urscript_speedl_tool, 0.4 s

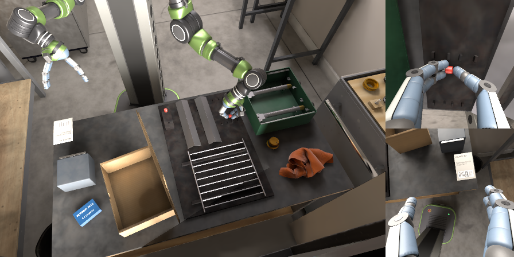R -496 763 661, 10 87 -49, -98 0 -21, 126, tips 0 -75 146, 12 74 147, -12 74 147. L 171 955 629, 0 100 -1, -97 0 -25, 10, tips 0 15 145, 12 -11 146, -12 -14 146. Base. Camera 982, 0 86 51, 100 0 0

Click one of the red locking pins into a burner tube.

speedl(in_tool([0.000, 0.000, 0.000, 0.00, 0.00, 0.00]), a=5) # right
rq_move(0) # right
set_thumb([0.000, 0.000, 0.000]) # right
set_index([0.000, 0.000, 0.000]) # right
set_middle([0.000, 0.000, 0.000]) # right
speedl(in_tool([0.001, 0.000, -0.039, 0.00, 0.00, 0.00]), a=5) # left
rq_move(206) # left
set_thumb([0.000, 0.013, 0.002]) # left
set_index([0.000, -0.017, 0.002]) # left
set_middle([0.000, -0.011, 0.000]) # left
set_base([0.000, 0.000, 0.000])
